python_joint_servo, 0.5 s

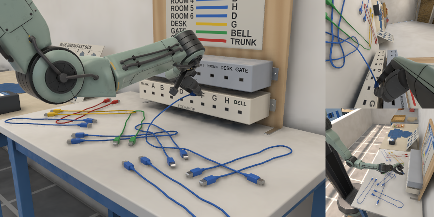R joints -6 22 78 49 -59 -113, 754 204 127, 73 13 -67, -7 99 12, 2, tips 18 40 149, 22 68 151, 8 54 75, -14 52 68. Torso joints 757. Base. Camera 96 -609 366, 53 80 -27, 83 -56 -2
arm.servo_j([-0.096, 0.386, 1.354, 0.859, -1.023, -1.980])
arm.gripper.move(0.002)
arm.move_thumb(0.018, 0.040, 0.149)
arm.move_index(0.022, 0.068, 0.151)
arm.move_middle(0.008, 0.054, 0.075)
arm.move_ring(-0.014, 0.052, 0.068)
torso.move(0.757)
base.move(0.000, 0.000, 0.000)

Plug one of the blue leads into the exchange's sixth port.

arm.servo_j([-0.093, 0.457, 1.074, 1.047, -0.945, -2.273])
arm.gripper.move(0.000)
arm.move_thumb(0.021, 0.056, 0.144)
arm.move_index(0.024, 0.050, 0.145)
arm.move_middle(0.008, 0.054, 0.076)
arm.move_ring(-0.014, 0.051, 0.068)
